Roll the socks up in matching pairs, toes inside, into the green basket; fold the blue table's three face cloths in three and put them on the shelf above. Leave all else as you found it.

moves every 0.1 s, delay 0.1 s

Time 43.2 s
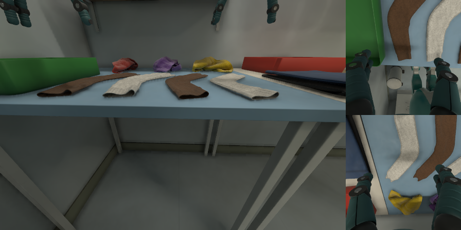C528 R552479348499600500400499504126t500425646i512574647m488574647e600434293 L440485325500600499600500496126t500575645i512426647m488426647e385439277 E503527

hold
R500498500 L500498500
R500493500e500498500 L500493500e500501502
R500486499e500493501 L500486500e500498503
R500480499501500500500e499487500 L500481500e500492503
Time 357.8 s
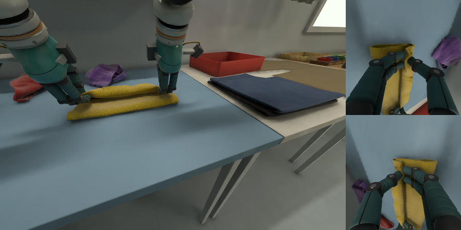C535 R493533335484587546529549418000t500489647i512506647m488506647e556431319 L441534316484587546471451582003t500515646i512495647m488496647e393444261 E480535

hold
L500501500
L500500500501500500500
hold
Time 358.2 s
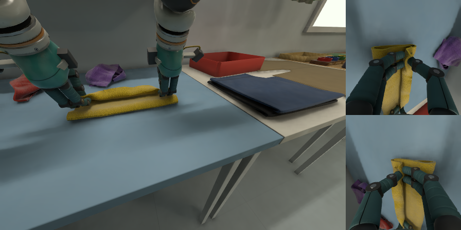C535 R494535334484587547528550418000t500489647i512506647m488506647e555432319 L441535316484587547471450582003t500515646i512495647m488496647e393445261 E480535

hold
R500498500498500499500 L500499500497500500500i500506497m500506497
R500497500496500498500t500501498i500502500m500503500 L500497499495500499500t500499498i500497499m500497499
R500497500495500498500t500485500i500519501m500519501 L501496499495500498500t500512500i500480501m500479501
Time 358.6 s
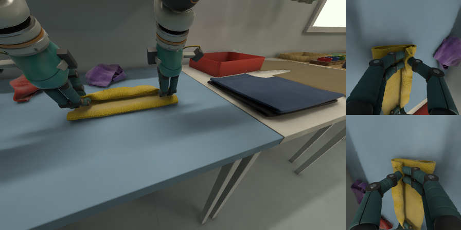C535 R494534334485588545529548417000t500489647i512506647m488506647e555431318 L441535316484588545471452583003t500515646i512495647m488496647e393444261 E480535

R501498499495500498500t500474499i500526500m500526500e499491497 L500497500495500498500t500521500i500475500m500469500
R501498499495500498500t500476499i500527499m500526499 L500498500495500498500t500520500i500474499
R500497499495500498500i500517499 L501498499495500498500i500483499m500483499e502493500
R500498499494500498500 L501498499495500498500
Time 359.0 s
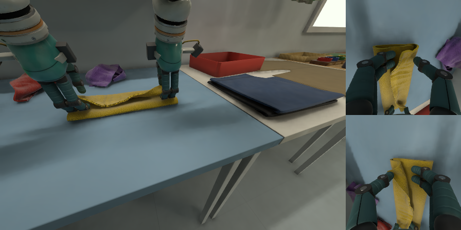C536 R492533334487591539531541414049t500465646i512531647m488531647e553428318 L439534315486591538469459586049t500535646i512469647m488468647e391442260 E480535

R500498500494500499500t500498500 L501498499494500498500
R500498500495500499500 L500499499494500498500t500501500
R500499499495500498500 L500499500495500498500
R500499499495500498500 L500498500495500498500
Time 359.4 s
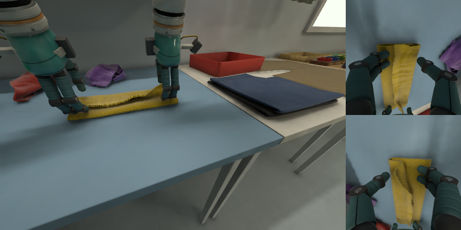C535 R494533333489594532531534411057t500462645i512536646m488537646e556427317 L442533315489594531469467589057t500538645i512463647m488463647e394441261 E480535

R500498500495500498500 L500498499495500498500
R501499500495500498500 L500499499495500499500
R501499500495500498500 L500500499495500499500
R501500499495500498500 L500500499494500498500
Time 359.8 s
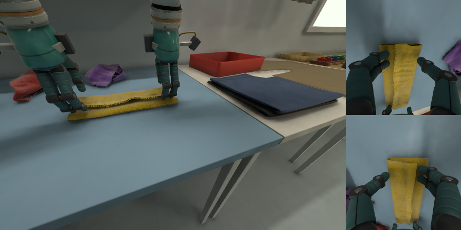C535 R494532333491597524532526409057t500462645i512537646m488537646e556427317 L442532314491597524468474591058t500538645i512463647m488463647e394441261 E480535

R500499500495500498500 L500500500494500498500
R500500500495500498500 L501500500495500498500
R500500500494500498500e498500500 L500500499495500498500
R501500499494500498500 L500500499495500498500
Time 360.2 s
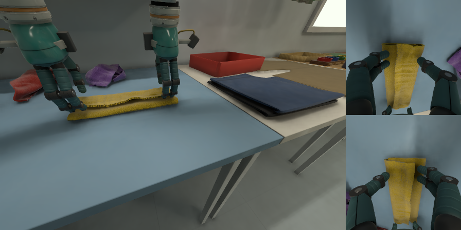C535 R494532332494598517533518407057t500462645i512537646m488537646e556428317 L442532314494598516467483593058t500538645i512463647m488463647e394441261 E480535

R500500499495500498500 L499500500495500498500
L500499500
hold
R500500500
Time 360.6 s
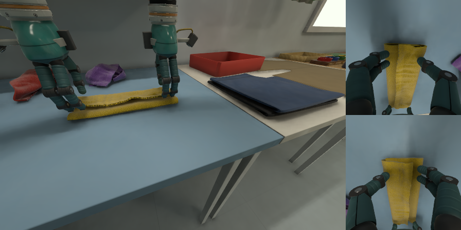C535 R494532332497599510533510406057t500462645i512537646m488537646e555429318 L442532314497599510467490594058t500538645i512463647m488463647e394442262 E480535

L500500500
Rt500504500i500496500m500496500 Lt500496500i500504500m500504500
R500499501500497500500t500505500i500495500m500495500 L500499500500503500500t500495500i500505500m500505500
R500498501500493500500t500505500i500495500 L500498500500507500500t500495500i500505500m500505500
R501496501500489500500t500505500i500495500m500495500 L499496501500511501500t500495500i500505500m500505500e500497499
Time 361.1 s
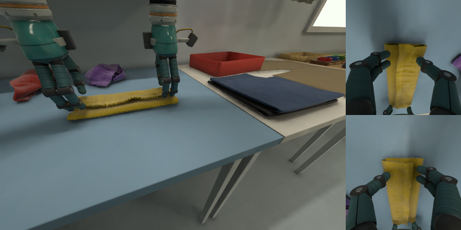C535 R494531332496599510536510407051t500466645i512533647m488533646e556429318 L442532314497599510470489595051t500534646i512467647m488466647e394442261 E480535

R501495501500486499500t500502500i500498500m500498500 L499495501500514501500i500503499m500503499e502495500
R500495502501484499500t500506499i500496499m500496499 L499495501500516501500i500502500m500503500
R500496502501484499500t500501500i500499500m500499500 L499496501500517501500t500497499i500503499m500503499
R501496502500484499500t500504500i500497500m500497500 L499497501500517501500t500499500i500501500m500501500
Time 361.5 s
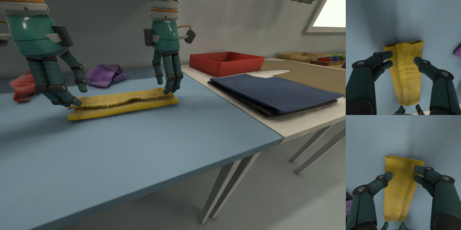C536 R492530333495599510556511418042t500471645i512529646m488530646e556429318 L440530314498599511491489599043t500530646i512470646m488470647e392441260 E480535

R501496502500484499500t500499501i500500501m500500501 L499496501500516501500
R500497502500483500500t500499500 L499497501500516501500
R500497501500483500500 L499497501500516501500
R501498501501484499500t500499500 L498498501500516501500
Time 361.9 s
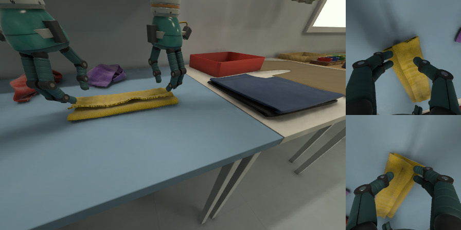C536 R493528334494599508575510434042t500470645i512529647m488529647e558430319 L439529314499599511516489598042t500530646i512471646m488471646e391441259 E480535

R501498502501484499500 L498498502500516501500
R500499502501484500500 L499499502500516500500
R500500502500484500500 L499500501500516500500
R501500501500484500500 L498500501500516501500
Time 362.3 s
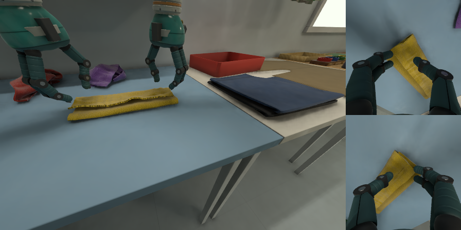C535 R493527334492599508587511452042t500470645i512529647m488529647e560431319 L439528315501599511536489593042t500530646i512471646m488471646e390442259 E480535

R501500501501484500500 L498501501500516501500
R500501501501484500500 L499501501501516501500
R500502502501484499500 L499502501501516501500e499500499
R500502502501484500500 L498502501501517501500
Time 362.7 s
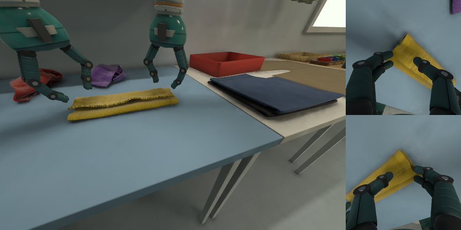C536 R493528335491599507597511477042t500470646i512529647m488529647e562433319 L438528316503599511560489579042t500530646i512471646m488471646e389443258 E480535

R500503501500484500500 L498502501500517500500
R501503501500484500500e501503501 L498503501500516500500
R501503502501484500500 L498503501501516501500
R501504501501484500500 L498504501501516501500
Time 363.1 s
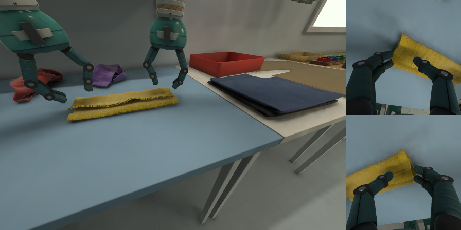C536 R493529336489599505599511502042t500470646i512529647m488529647e563434320 L437529316505599511578489561042t500530646i512471646m488471646e388444258 E480535

R501505501501484500500 L498505501500516500500
R500505501501485500500 L498504501500515500500
R500504501500486500500 L499504501501513501500
R500503501500489500500 L499504500501510501500
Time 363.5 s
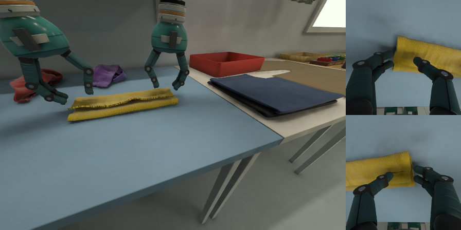C536 R493531336488599504597510522042t500470646i512529647m488529647e564436320 L437531316507599510589489544042t500530646i512471646m488471646e388446257 E480535

R500502501500493500500 L499503500500507500500
R500501500
L500500500500501500500
hold
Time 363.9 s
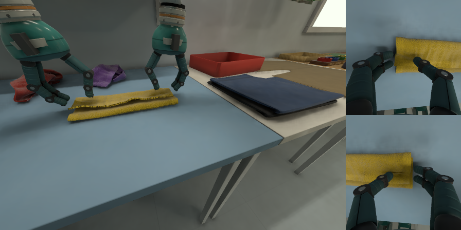C536 R493532336488599503594510533042t500470646i512529647m488529647e564438321 L436533316507599510594490533042t500530646i512471646m488471646e387447257 E480535

hold
R500502500 L500501500
R500504500 L501504500
R500507500 L501507500
R500508500 L501508501
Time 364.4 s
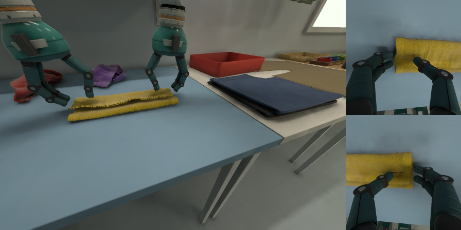C535 R493533336488599503594511533042t500470646i512529647m488529647e564439321 L437534316507599510594490533042t500530646i512471646m488471646e388448258 E480535

R500509500 L501509501
R500509500 L500510500
R500508500 L500509500
R500507500 L500507500
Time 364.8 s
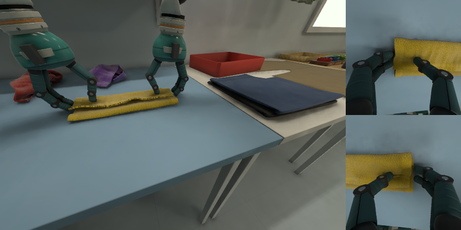C536 R493537336488599503594510533042t500470646i512529647m488529647e563441322 L437538317507599510594490533042t500530646i512471646m488471646e388450259 E480535

R500505500 L500505500
R500504500 L500504500
L500503500t500501500
hold
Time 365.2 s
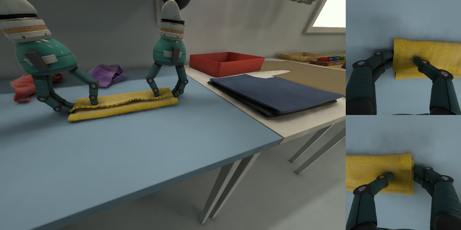C535 R493538336488599503594511533042t500470645i512529647m488529647e563442322 L437539317507599510594490533041t500529645i512471646m488471646e388451259 E480535

Rm500499500
hold
Rt500504500i500495500m500496500 Lt500497500i500503500m500504500
R500503500500500501500t500505500i500494500m500495500 L501502500500500499500t500496500i500504500
R499503499i500494500 Lt500495500i500504500m500504500
R499503499499500501500t500505500i500494499m500495500 L501502501501500499500t500495500i500504500m500504500e500498500
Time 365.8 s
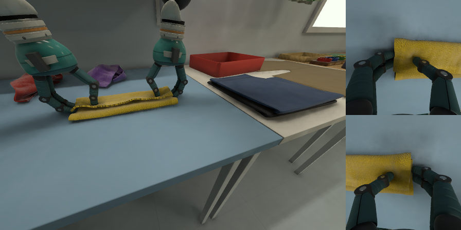C535 R493538336487599503594511533036t500472646i512525647m488526646e563442322 L437539317509599510594488533037t500528645i512474646m488474646e388451259 E480535

R498503499499500502500t500505500i500494500e499499500 L502502501501500498500t500495500i500504500m500504500
R498503499t500505500i500494500m500496501e499499500 L502502501t500495500i500504500m500504500
R497502499499500501500t500505500i500495500m500496501 L502502501500500498500t500495500i500504500m500504500
R498503499499500502500t500505500i500494500m500496501 L503501501t500495500i500504500m500504500
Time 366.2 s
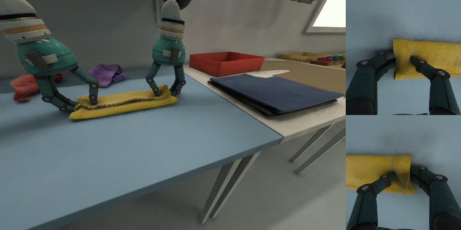C535 R494538336484599502593514533025t500478646i512518647m488521647e565441321 L440539317512599511593485533027t500523645i512479646m488479646e389451259 E480535

R498503499t500505500i500494500m500495500 L503501501500500499500t500495500i500504500m500504500
R498503499500500501500t500505500i500494500m500495500 L503502501501500499500t500495500i500504500m500504500
R497502499499500502500t500506500i500494500m500495500 L502502501501500498500t500495500i500504500m500504500
R497502499t500506500i500493499m500495500 L502501501t500495500i500504500m500504500
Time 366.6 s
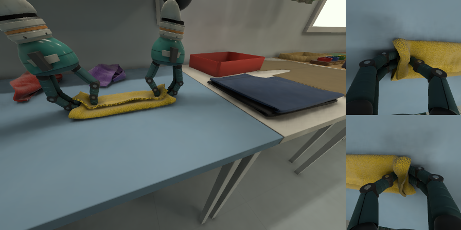C535 R493538335482598501593517533016t500481646i512513647m488517647e565442321 L442539318513598513593483532019t500518645i512482646m488483646e389451259 E480535

R497502499t500506500i500492499m500494500 L503501501t500495500i500505500m500504500
R497502499t500501499i500492498 L503501501t500495500i500505500m500504500
R497502499i500496498m500493499 L503501501t500495500i500505500m500504500
R498502499i500497498m500493499 Lt500495500i500506500m500505500
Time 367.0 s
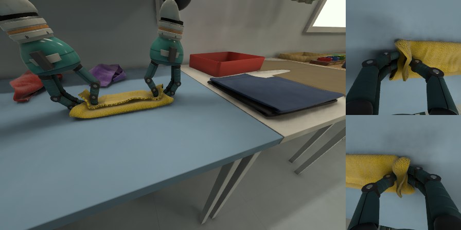C535 R491538335481598501593518532014t500481647i512511648m488514648e565442321 L443539318514598513593482533011t500514646i512485647m488485647e389451259 E480535

Rm500493499 Lt500499500i500507500m500506500
Rt500502499m500493499 Lt500500499i500508499m500507499
Rm500493499 Li500509498m500508499
Rm500492499 Li500510498m500508499
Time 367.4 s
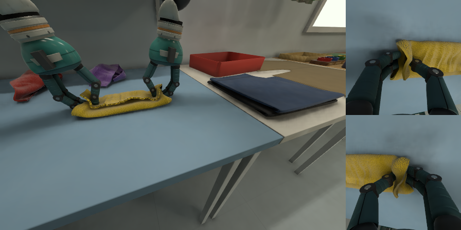C535 R491538335481598501593518532014t500479646i512511647m488509648e565442321 L443539318514598513593482533010t500515646i512489648m488489648e390451259 E480535

Rt500504499i500497499m500496498 L501502500m500508499
Rt500508498i500494498m500494497 Lt500498499i500504498m500508498
Rt500510497i500493497m500493496 Lm500509498
Lt500494498i500507497m500505497
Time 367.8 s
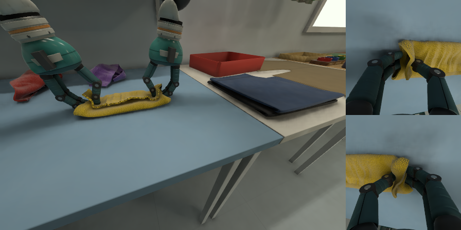C535 R491538335481598501593518532011t500480646i512509647m488508647e565442321 L443539318514598513593482533009t500518646i512491648m488493648e390451259 E480535

Lt500490497i500510497m500507497
Lt500490496m500507496
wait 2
R501500500 L499500500t500491497i500508496
R501497500 L499497500
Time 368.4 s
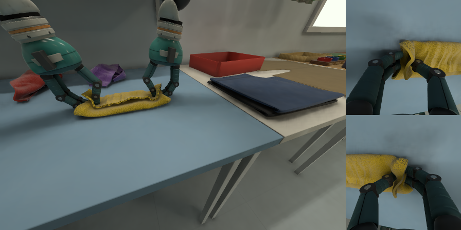C535 R491538335481598501593518532011t500480646i512509646m488508647e565442321 L443539318514598513593482533006t500517646i512493648m488493647e390451259 E480535

R502493500 L498492499
R502489501 L498488499
R502486501 L498486500
R502485501501500500500 L499485500
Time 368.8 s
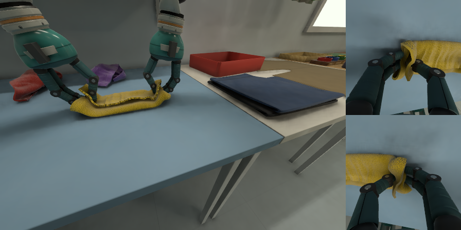C535 R492533335481598501593518532010t500481646i512509646m488507646e567440321 L442534318514598513593483533006t500516646i512493647m488494647e389449258 E480535

R501485501 L499486499501500500500
R501486501502500500500 L499486499
R501486500502500500500 L499486500502499501500
R501486500502500501500 L500485500502499501500
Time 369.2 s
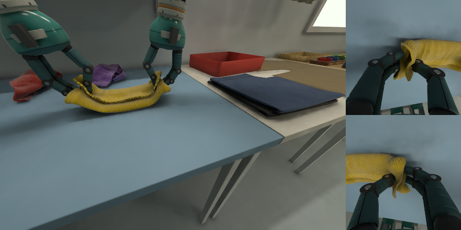C535 R492528335481598503593517533010t500481646i512509646m488507646e568437320 L442529318514598514593482532006t500516646i512493647m488494647e388446256 E480535

R501487501502501501500 L500487499502500501500
R500488501502501501500e502489496 L500488499502500501500
R500490500502500501500e502492497 L500490500502500501500
R500493500e501495498 L500493500502500501500
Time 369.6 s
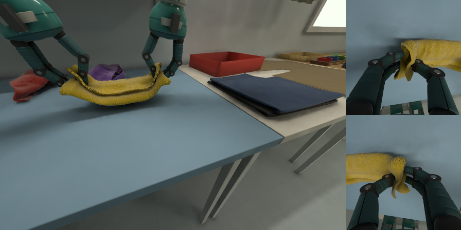C535 R493522335479598507593518533010t500481646i512509646m488507646e571432318 L442522318512598518593483532006t500516646i512493647m488494647e387442254 E480535

R500497500501500500500e500497499 L500497500
Re500500500
hold
hold
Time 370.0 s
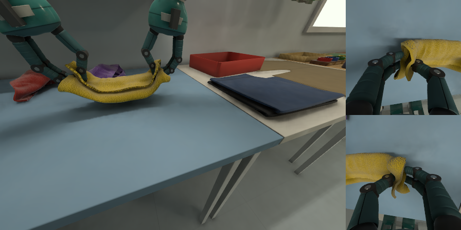C536 R490521336479598507593517533010t500481646i512509646m488507646e569432318 L440522318511598519593483533006t500516646i512493647m488494647e385442254 E480535

R500494501 L499494500501499500500
R500487502502501501500 L499487501502499500500e500489496
R500479503503501501500 L498478501503500501500e500487495
R501473503503501501500 L498473501503500501500e499485494
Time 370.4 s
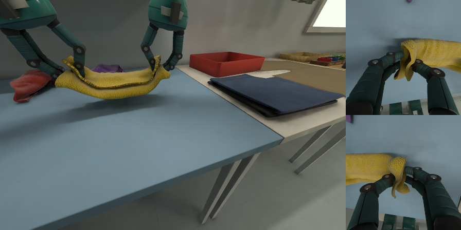C536 R490516336478597510593518533010t500481646i512509646m488507646e570430317 L439516318511597522593483533006t500516646i512493647m488494647e385438252 E480535

R501472503503500501500 L497472501503499501500e499487492
R500468504504500502500 L497468503504499501500
R500470503504501501500 L498470502503499502500
R500471503503501501500 L499470502503500502500
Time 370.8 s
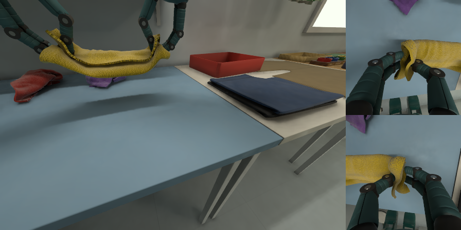C536 R490503338476596515593518533010t500481646i512509646m488507646e574424314 L438504319508596527593483533006t500516646i512493647m488494647e385433249 E480535

R500469503503501501500 L499469502503500501500
R499469502503501501500 L499469502503499501500
R499469502503501501500 L499469502503499501500
R500470503503500500500e501487492 L498470502502499501500
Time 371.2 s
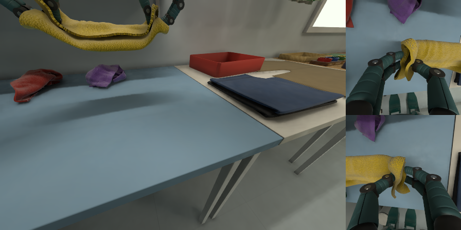C536 R490491339475595519593518533010t500481646i512509646m488507646e576421312 L438492320507595531593483533006t500516646i512493647m488494647e385429246 E480535

R499470503503500500500 L499469502502500501500e504485494
R499470502503501501500 L499470502503500501500
R500469502503501501500 L499469502503499501500
R499470503 L499470502502499501500
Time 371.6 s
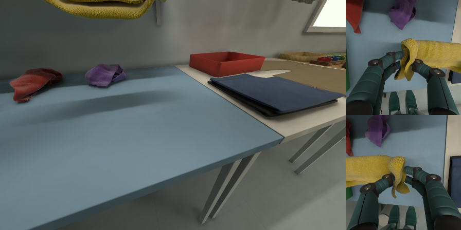C535 R492476340474594524593517533010t500480646i512508646m488507646e579415307 L440476321505594535593483533006t500516646i512493647m488494647e388422244 E480535

R499469503502501501500 L499470502502500501500
R499470502503501501500 L499470502502500501500
R500469502e500489492 L499469502502499501500
R500470502502500501500e498489493 L500469501502499501500
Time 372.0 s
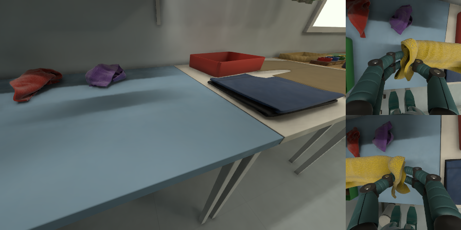C535 R492462341473592527593517533010t500480646i512508646m488507646e579411304 L439463322504593538593483533006t500516646i512493647m488494647e390418243 E480535

R500472502e498491494 L500472501502500501500
R499475501502500500500 L500475501502500501500
R499481501 L499482501
R500486501501500500500 L499486501501500500500
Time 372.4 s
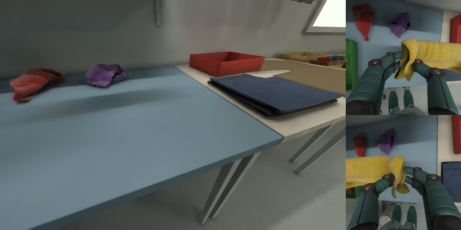C535 R491452341473592529593517533010t500480646i512508646m488507646e578408302 L439452323503592540593483532006t500516646i512493647m488494647e392414242 E480535

R500493501 L499494501
L500498500
hold
hold
R501497499e502502503 L500496499
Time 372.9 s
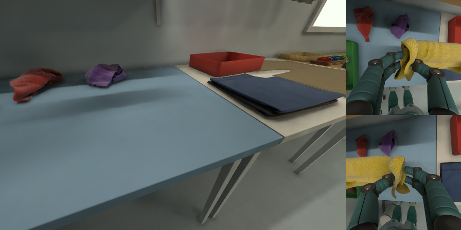C535 R491450342473591530593517533010t500480646i512508646m488507646e578407302 L439450323503591540593483532006t500516646i512493647m488494647e392414242 E480535

R501487498501501501500e502504507 L500487498501500501500e498499502
R501476498502501501500e501500507 L501477498502500501500e498498505
R501471498e499495505 L500472498e501493504
R500468498501500500500e497490501 L500467498501499500500e505486500
